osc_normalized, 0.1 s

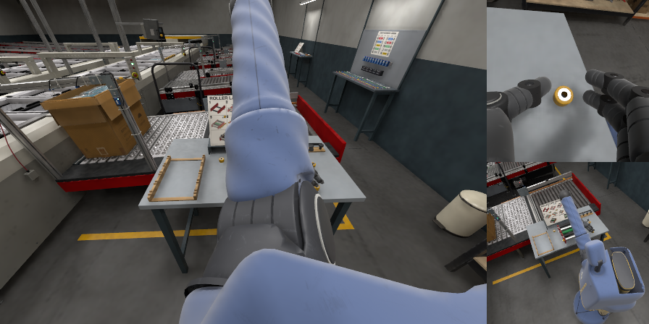R -90 -818 60, -75 18 -64, 2 97 24, 43, tips 0 -34 177, 15 32 178, -15 32 178. Base. Head -74 37. Camera 76 -93 653, 22 -77 -60, -96 -28 0

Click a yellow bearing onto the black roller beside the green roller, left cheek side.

[-0.008, 0.003, -0.026, 0.000, 0.000, 0.000, 0.44, 0.000, 0.000, 0.000, 0.000, 0.000, 0.000, 0.000, 0.000, 0.000, 0.000, 0.000, 0.000, 0.000, 0.000]
